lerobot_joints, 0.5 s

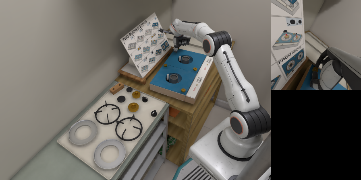R joints 20 53 58 -49 53 50, 804 -348 72, 1 1 -100, 44 -90 0, 7, tips 25 46 154, 27 85 156, 9 64 89, -14 61 79, -31 60 72. Torso joints 494. Base. Camera -77 595 942, 60 -36 -71, -58 -81 -8
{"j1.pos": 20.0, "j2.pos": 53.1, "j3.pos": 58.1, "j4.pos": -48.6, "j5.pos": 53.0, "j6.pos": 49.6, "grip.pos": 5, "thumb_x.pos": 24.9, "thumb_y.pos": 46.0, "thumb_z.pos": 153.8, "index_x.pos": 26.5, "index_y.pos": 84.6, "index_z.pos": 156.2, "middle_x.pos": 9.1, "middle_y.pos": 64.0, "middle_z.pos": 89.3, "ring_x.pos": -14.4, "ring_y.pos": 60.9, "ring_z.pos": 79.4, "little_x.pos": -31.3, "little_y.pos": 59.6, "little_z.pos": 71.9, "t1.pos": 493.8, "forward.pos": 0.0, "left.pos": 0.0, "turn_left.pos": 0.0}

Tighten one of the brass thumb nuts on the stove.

{"j1.pos": 17.9, "j2.pos": 57.4, "j3.pos": 50.4, "j4.pos": -55.6, "j5.pos": 65.9, "j6.pos": 56.4, "grip.pos": 0, "thumb_x.pos": 26.8, "thumb_y.pos": 56.9, "thumb_z.pos": 149.8, "index_x.pos": 27.4, "index_y.pos": 72.0, "index_z.pos": 150.1, "middle_x.pos": 9.1, "middle_y.pos": 63.5, "middle_z.pos": 89.6, "ring_x.pos": -15.0, "ring_y.pos": 61.6, "ring_z.pos": 79.0, "little_x.pos": -30.5, "little_y.pos": 59.2, "little_z.pos": 72.3, "t1.pos": 493.8, "forward.pos": 0.0, "left.pos": 0.0, "turn_left.pos": 0.0}
